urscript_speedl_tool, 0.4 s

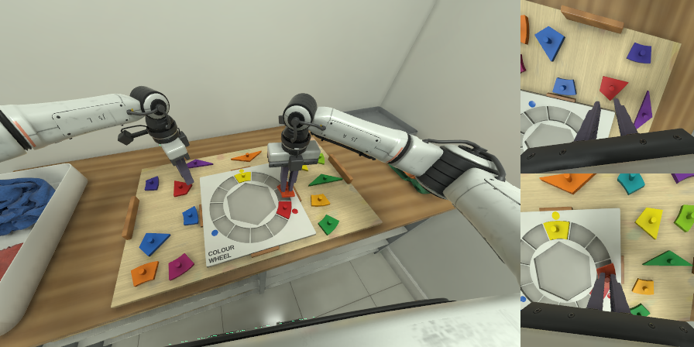R 86 446 343, 0 100 0, 100 0 10, 12. L -248 444 384, 0 100 1, -62 0 78, 32. Base. Camera 520, 0 74 67, 100 0 0

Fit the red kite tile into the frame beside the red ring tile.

speedl(in_tool([0.006, -0.016, 0.041, -0.02, -0.02, 0.08]), a=5) # right
rq_move(255) # right
speedl(in_tool([0.068, 0.037, 0.012, 0.00, 0.01, -0.35]), a=5) # left
rq_move(191) # left
set_base([0.000, 0.000, 0.000])
